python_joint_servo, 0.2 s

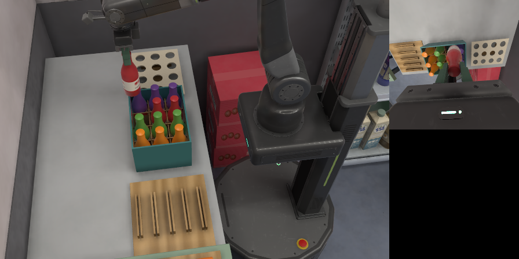R joints 4 24 80 0 76 -4, 523 -98 340, 1 -1 -100, 0 -100 1, 27. Torso joints 473. Base. Camera 453 873 1238, -8 -60 -79, -99 14 0
arm.servo_j([0.066, 0.416, 1.398, -0.008, 1.320, -0.061])
arm.gripper.move(0.027)
torso.move(0.473)
base.move(0.000, 0.000, 0.000)

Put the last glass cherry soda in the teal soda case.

arm.servo_j([0.017, 0.412, 1.478, -0.005, 1.245, -0.012])
arm.gripper.move(0.000)
